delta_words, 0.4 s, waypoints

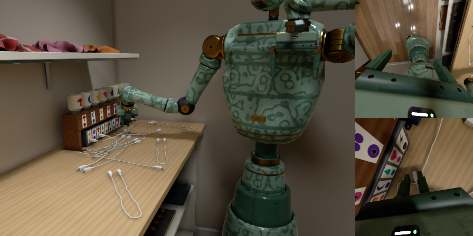R -283 366 1436, -20 87 46, 92 1 39, 21. L 355 54 846, 0 100 0, -83 0 56, 110. Base. Camera 412, 0 22 97, 100 0 0

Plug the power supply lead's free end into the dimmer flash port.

R left 2 down 27 tipaway 0 L right 0 B500500500
